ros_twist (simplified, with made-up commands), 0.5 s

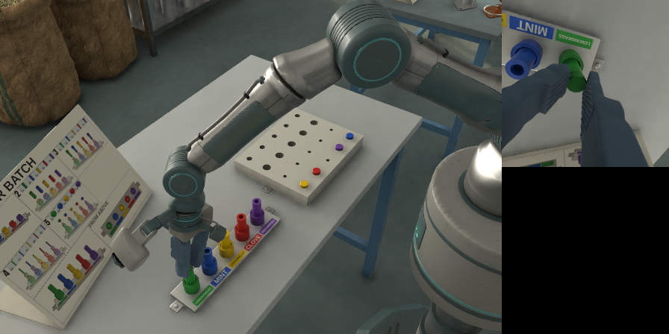R 604 383 96, 6 19 -98, 25 95 20, 19. Base. Camera 220 849 929, 31 -66 -68, -92 -40 -4

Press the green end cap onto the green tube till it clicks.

twist: {linear: {x: 0.000, y: 0.000, z: -0.007}, angular: {x: 0.00, y: 0.00, z: 0.00}}
gripper: {position: 0.010}
cmd_vel: {linear: {x: 0.000, y: 0.000}, angular: {z: 0.000}}
